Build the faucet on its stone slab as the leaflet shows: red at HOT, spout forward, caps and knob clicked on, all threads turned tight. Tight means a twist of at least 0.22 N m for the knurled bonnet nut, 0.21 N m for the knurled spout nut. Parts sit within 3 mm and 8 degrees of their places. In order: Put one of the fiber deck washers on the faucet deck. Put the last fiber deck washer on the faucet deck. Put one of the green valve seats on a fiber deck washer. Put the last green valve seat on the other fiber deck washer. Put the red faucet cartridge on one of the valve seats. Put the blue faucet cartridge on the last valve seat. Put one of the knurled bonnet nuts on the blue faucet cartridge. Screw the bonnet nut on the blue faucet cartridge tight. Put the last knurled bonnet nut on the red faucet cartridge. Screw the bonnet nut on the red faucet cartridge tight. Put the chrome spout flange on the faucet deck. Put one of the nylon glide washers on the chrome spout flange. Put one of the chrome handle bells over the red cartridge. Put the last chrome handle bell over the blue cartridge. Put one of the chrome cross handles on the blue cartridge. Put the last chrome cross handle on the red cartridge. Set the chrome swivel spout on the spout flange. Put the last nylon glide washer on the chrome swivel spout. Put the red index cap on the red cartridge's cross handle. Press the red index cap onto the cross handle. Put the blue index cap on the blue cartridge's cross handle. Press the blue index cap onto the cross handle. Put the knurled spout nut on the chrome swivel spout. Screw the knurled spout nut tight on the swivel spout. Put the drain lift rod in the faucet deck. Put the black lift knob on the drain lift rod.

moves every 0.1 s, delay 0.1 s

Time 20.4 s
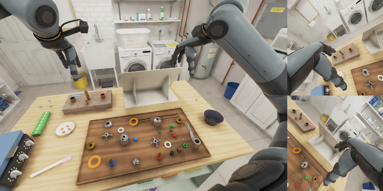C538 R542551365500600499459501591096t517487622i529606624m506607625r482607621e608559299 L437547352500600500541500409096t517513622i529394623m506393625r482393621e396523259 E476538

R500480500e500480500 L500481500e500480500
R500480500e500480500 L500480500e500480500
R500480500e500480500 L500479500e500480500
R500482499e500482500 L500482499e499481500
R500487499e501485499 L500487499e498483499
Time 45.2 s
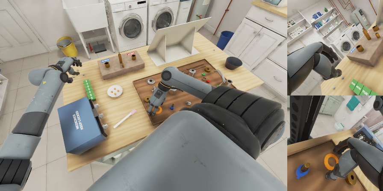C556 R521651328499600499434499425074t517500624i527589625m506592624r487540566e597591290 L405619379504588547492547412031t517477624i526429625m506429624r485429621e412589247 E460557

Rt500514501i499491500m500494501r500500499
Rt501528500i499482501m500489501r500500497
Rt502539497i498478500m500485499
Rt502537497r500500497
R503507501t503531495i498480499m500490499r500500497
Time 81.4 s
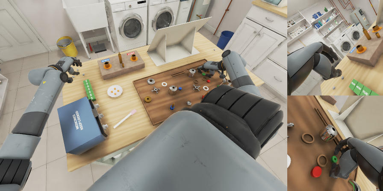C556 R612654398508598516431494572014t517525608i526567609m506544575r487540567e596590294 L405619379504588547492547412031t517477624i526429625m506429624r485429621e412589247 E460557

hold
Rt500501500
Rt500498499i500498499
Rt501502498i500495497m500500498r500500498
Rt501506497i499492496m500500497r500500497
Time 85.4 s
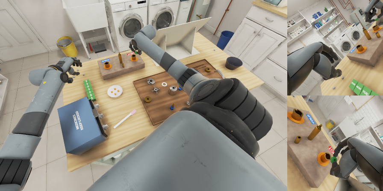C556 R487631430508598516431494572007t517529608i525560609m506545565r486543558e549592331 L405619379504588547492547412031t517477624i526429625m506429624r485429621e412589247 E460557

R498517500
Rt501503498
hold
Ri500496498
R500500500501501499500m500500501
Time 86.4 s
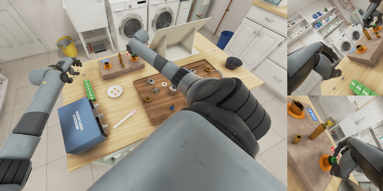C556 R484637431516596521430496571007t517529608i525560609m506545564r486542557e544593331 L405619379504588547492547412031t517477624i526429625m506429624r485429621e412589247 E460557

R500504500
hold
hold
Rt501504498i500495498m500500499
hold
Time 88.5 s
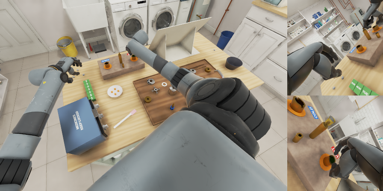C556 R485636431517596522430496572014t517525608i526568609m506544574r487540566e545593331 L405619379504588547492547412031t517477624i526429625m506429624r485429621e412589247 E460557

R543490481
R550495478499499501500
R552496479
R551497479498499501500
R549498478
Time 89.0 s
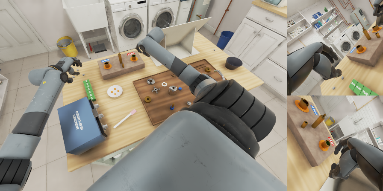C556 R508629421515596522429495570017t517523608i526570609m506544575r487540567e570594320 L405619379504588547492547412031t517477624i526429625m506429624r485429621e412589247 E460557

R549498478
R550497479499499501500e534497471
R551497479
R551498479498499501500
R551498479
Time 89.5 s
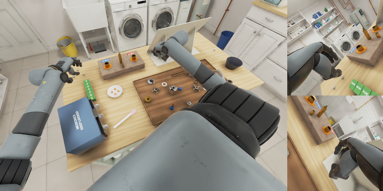C556 R533627410513597521428495570017t517523608i526570609m506544575r487540567e586593307 L405619379504588547492547412031t517477624i526429625m506429624r485429621e412589247 E460557

R550497479499499500500
R550497479499499500500
R550497479
R551498479499500501500
R550498479498499501500
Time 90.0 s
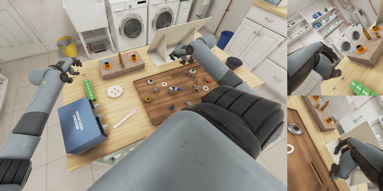C556 R560626399512597520427495569017t517523608i526570609m506544575r487540567e599588290 L405619379504588547492547412031t517477624i526429625m506429624r485429621e412589247 E460557

R551497479
R550497480499499501500
R550497479
R550497479
R550498479498499500500
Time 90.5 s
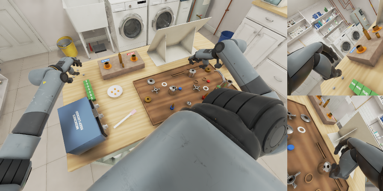C556 R587624387510598519426494567017t517523608i526570609m506544575r487540567e604585276 L405619379504588547492547412031t517477624i526429625m506429624r485429621e412589247 E460557

R550498480498499501500
R550501480
R549506480499500501500
R546516481499499501500
R541526483
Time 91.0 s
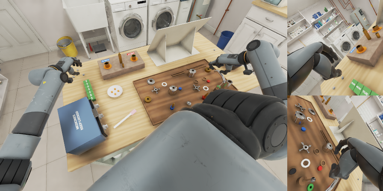C556 R614624376508598517426494567017t517523608i526570609m506544575r487540567e606582269 L405619379504588547492547412031t517477624i526429625m506429624r485429621e412589247 E460557

R530538488
R519545494
R509544497
R503534499
R500519500
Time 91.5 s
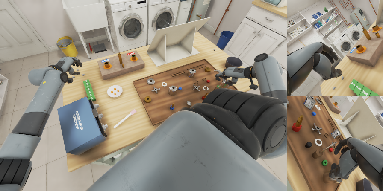C556 R628646369506598516425494566017t517523608i526570609m506544575r487540567e602588273 L405619379504588547492547412031t517477624i526429625m506429624r485429621e412589247 E460557

R499505500
hold
hold
R500510500
R499520500
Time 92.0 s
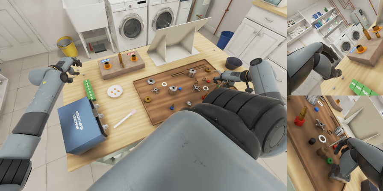C556 R628649370507598516425495566017t517523608i526570609m506544575r487540567e602589274 L405619379504588547492547412031t517477624i526429625m506429624r485429621e412589247 E460557

R499515500
hold
R500500499
R500500499t500503500i500497500
Rt500505500i500495500
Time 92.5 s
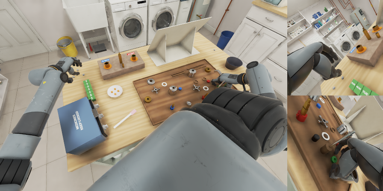C556 R628655369507598516425495566017t517523608i526570609m506544575r487540567e601590275 L405619379504588547492547412031t517477624i526429625m506429624r485429621e412589247 E460557

Ri500495500
Ri500495500
Ri500495500
Rt500501500
Rt500499500i500499500
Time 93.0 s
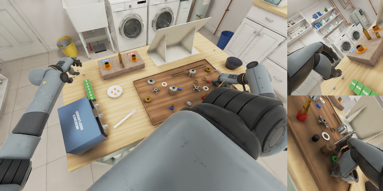C556 R628655369507598516425495566009t518528608i525563609m506544575r487540567e601590275 L405619379504588547492547412031t517477624i526429625m506429624r485429621e412589247 E460557

Rt500502498i500497498m500500499r500500499
Rt501505497i500494496m500500497r500500497
Rt501508497i499492496
Rm500500497r500500497
Rt501506498i500494498m500500497r500500497
Rt501503499i500497499m500500497r500500497
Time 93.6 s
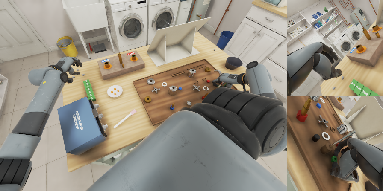C556 R628655369507598516425495566007t517529607i525561608m506544572r487540563e601590275 L405619379504588547492547412031t517477624i526429625m506429624r485429621e412589247 E460557

Rm500500497r500500497
Rm500500497r500500497
R500498500t500503499m500500497
R500490499i499496498m500500497r500501498
R500479499m500500497r500501498
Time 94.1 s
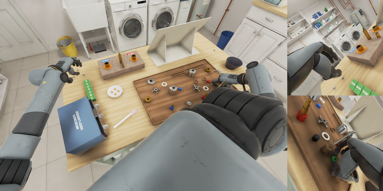C556 R628654369507598516425495566007t517529607i525561609m506544567r487541559e601590274 L405619379504588547492547412031t517477624i526429625m506429624r485429621e412589247 E460557

R498465500m500501498
R494455501r500501499e511484490
R483453505m500501499r500501499
R472457509t501504499i499495498
R462469513t501505498i499494497
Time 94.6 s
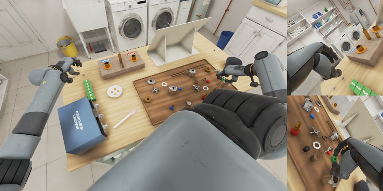C556 R623633371507598516425495566008t517529607i525561609m506545564r486542557e605583269 L405619379504588547492547412031t517477624i526429625m506429624r485429621e412589247 E460557

R454480516500499501500t501506498i499493497
R449490518t501505498i499494498
R448497518t501503499i500497499
R448499518
R448499518t501502499m500500501
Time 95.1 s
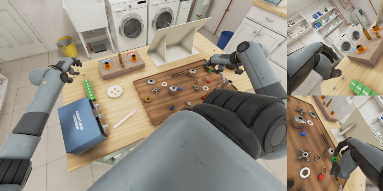C556 R600626379507598516425494566007t517529607i525561609m506545564r486543557e605584271 L405619379504588547492547412031t517477624i526429625m506429624r485429621e412589247 E460557

R448499518r500500501
R448500518
R448500518m500499501
R448499518r500499501
R448499517t501503499i500496498
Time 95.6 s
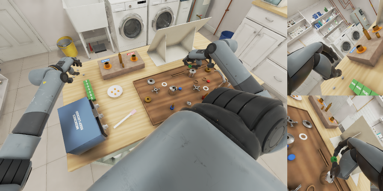C556 R569626391507598516425495566007t517529608i525561609m506544565r486543558e601587284 L405619379504588547492547412031t517477624i526429625m506429624r485429621e412589247 E460557

R448499517
R447499516t501504498i499495497m500501499r500501499
R447499515t501505498i499494497
R447499513501499501500t501506498
R448499511t501507497i499493496m500500499r500500499
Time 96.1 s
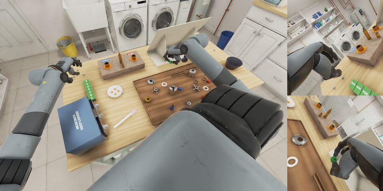C556 R540625400507598516425495565008t517529607i525560609m506545564r486543557e593590300 L405619379504588547492547412031t517477624i526429625m506429624r485429621e412589247 E460557

R447499510t501508497i499491496
R446499508t502508497
R445499507
R446499505
R446499504t502507497i500493496
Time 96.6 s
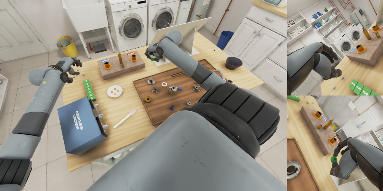C556 R511625405507598517424494565007t517529608i525560609m506545564r486542557e579594314 L405619379504588547492547412031t517477624i526429625m506429624r485429621e412589247 E460557

R446499504t502506498i500493497
R446500505i499494497
R445499505
R445499504t501505498
R445499504
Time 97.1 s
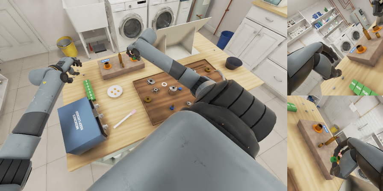C556 R484625408507598517424494565007t517529608i525560609m506545564r486542557e562596323 L405619379504588547492547412031t517477624i526429625m506429624r485429621e412589247 E460557

R446500504i500495497
R446499504
R446499504
R446502505500499501500
R452511504t501506498i499494497
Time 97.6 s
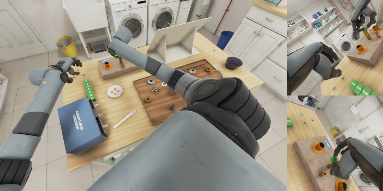C556 R451625410507598517424494564007t517529608i525560609m506545564r486542557e532592332 L405619379504588547492547412031t517477624i526429625m506429624r485429621e412589247 E460557

R462521503
R478527502
R493527501
R501518500
Rt501505498
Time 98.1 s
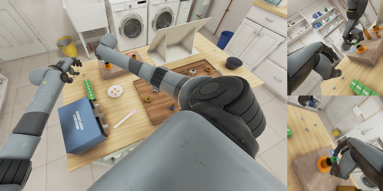C556 R437635412507598517423494564007t517529608i525560609m506545564r486542557e521591331 L405619379504588547492547412031t517477624i526429625m506429624r485429621e412589247 E460557

Rt501503499i499496499
Ri500497499m500500502r500500502
R501501500501500500500m500499503r500499502
R501501500504500500500r500499503
R500502499506500499500i500496498m500500502
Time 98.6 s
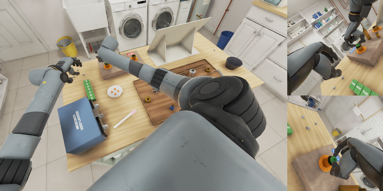C556 R438637412506598519423493564007t517529608i525560609m506544566r487542558e522592330 L405619379504588547492547412031t517477624i526429625m506429624r485429621e412589247 E460557

R499502499506500499500m500500502r500500502
R499502499504500500500
R500504499
R500504500
hold
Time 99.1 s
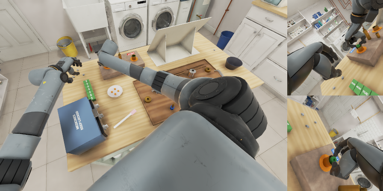C556 R437638412507596526423489563007t517529608i525560609m506544568r487542561e523594329 L405619379504588547492547412031t517477624i526429625m506429624r485429621e412589247 E460557

R500502500
hold
hold
R500496500t501504499i500495498
R500492500m500500498r500500499
R500492500r500500498
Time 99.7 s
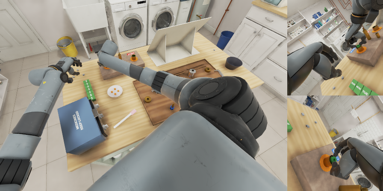C556 R437637412507596525423489563007t517528608i525560609m506544568r487542561e523593329 L405619379504588547492547412031t517477624i526429625m506429624r485429621e412589247 E460557

Rt501503499i500497499m500500499r500500499
Rm500500501
Rr500500501
R500500500500500499500
R500501501499500495500
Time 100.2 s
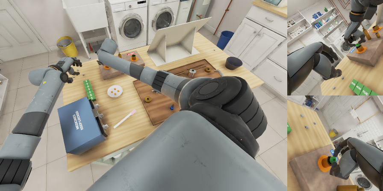C556 R437635412507596526423489563007t517528608i525560609m506544567r487542559e523593329 L405619379504588547492547412031t517477624i526429625m506429624r485429621e412589247 E460557

R498501501498500491500
R497501500497500489500m500500502r500499501
R498502500497500488500r500499502
R499502500497500491500i500498499
R499501500498500494500t500502499m500500501
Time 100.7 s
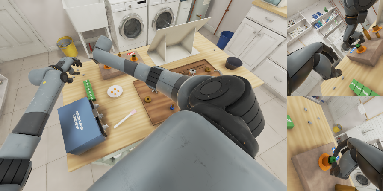C556 R437636412524595521423505563007t518528608i525560609m506544569r487541561e514587331 L405619379504588547492547412031t517477624i526429625m506429624r485429621e412589247 E460557

R500503500m500500501r500500501
R500504500
hold
Rt501503499
Rt501504498i500497499
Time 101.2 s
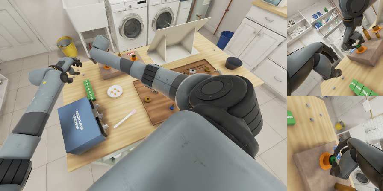C556 R437637412527594520423509563007t517528608i525560609m506544570r487541563e512586331 L405619379504588547492547412031t517477624i526429625m506429624r485429621e412589247 E460557

Rm500500499r500500499
Rt501503498
hold
Rt501503499i500498499
Rt500501500i500499500
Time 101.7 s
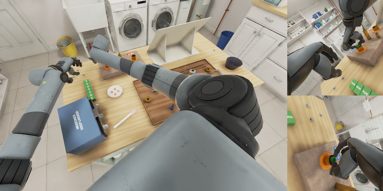C556 R437637412527594520423509563007t518528608i525560609m506544569r487541562e512586331 L405619379504588547492547412031t517477624i526429625m506429624r485429621e412589247 E460557

Rt500499500i500501500
Rt500498500i500502500
Rt500498500i500503500
Rt500497500i500504501
Rt500496500i501508501m500500501r500500501
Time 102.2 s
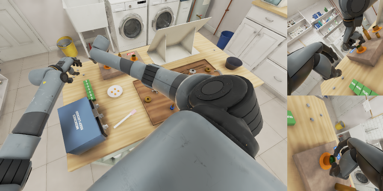C556 R437638412527594520423509563009t517526608i525560608m506544569r487541562e512586331 L405619379504588547492547412031t517477624i526429625m506429624r485429621e412589247 E460557

Rt500498500i501509501m500500503r500500503
Rt500500499i501508501m500500504r500500504
Ri500503500m500500504
Ri500499500r500500502
Rt500501500
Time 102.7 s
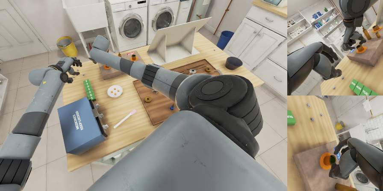C556 R437638412527594520423509563016t517524608i526570609m506544573r487541565e512586331 L405619379504588547492547412031t517477624i526429625m506429624r485429621e412589247 E460557

R500497500i500498500m500500501
R500485500
R501474500r500500501
R501481500
R501493500
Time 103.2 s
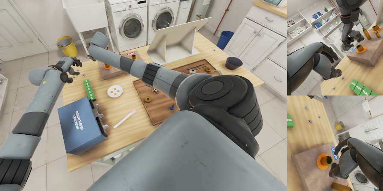C556 R437632412527594520423509563014t518525608i526568609m506544575r487541566e513585332 L405619379504588547492547412031t517477624i526429625m506429624r485429621e412589247 E460557

hold
hold
hold
Rt500497503i500504505m500500504
Rt499488512i501516514m500502521
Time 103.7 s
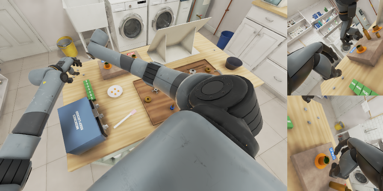C556 R438630412527594520423509563014t518525608i526568609m506544575r487541567e513585332 L405619379504588547492547412031t517477624i526429625m506429624r485429621e412589247 E460557

Rt499477516i502530515m500523541
Rt500469511i503530509m500555544
Rt500474503i502522500m500554528
Rm500541508
Rt500493499m500519500
